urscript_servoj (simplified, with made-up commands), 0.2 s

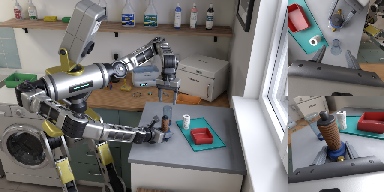R joints 83 -14 -116 68 7 18 -103, 342 310 24, -20 90 -38, 98 22 0, 58. L joints 31 105 -18 129 108 -92 154, 283 372 153, 0 0 -100, -85 -53 0, 63. Torso joints 349. Base. Camera 1247 -472 851, -72 52 -46, 59 81 0
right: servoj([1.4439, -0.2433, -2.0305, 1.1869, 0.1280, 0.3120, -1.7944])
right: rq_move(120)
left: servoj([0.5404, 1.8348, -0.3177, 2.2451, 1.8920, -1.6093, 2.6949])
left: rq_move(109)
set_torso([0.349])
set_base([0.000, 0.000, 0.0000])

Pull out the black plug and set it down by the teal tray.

right: servoj([1.4429, -0.2442, -2.0320, 1.1849, 0.1277, 0.3122, -1.7943])
right: rq_move(151)
left: servoj([0.3345, 1.7163, -0.0543, 2.2282, 1.8537, -1.7057, 2.7751])
set_base([0.000, 0.000, -0.0001])
